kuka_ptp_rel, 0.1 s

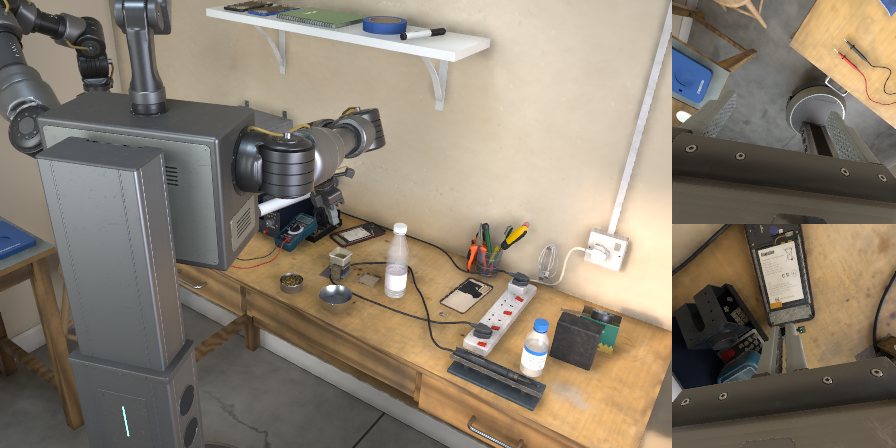R joints 83 14 -109 68 -71 -15 7, 638 -210 79, 22 -20 -96, -66 -75 0, 6. L joints -39 137 29 110 -59 25 144, 479 414 320, 0 0 -100, 0 -100 0, 110. Torso joints 765. Base. Camera -930 -604 950, 85 21 -48, 25 -97 3

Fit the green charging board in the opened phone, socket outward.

R: GRIP(4.4)
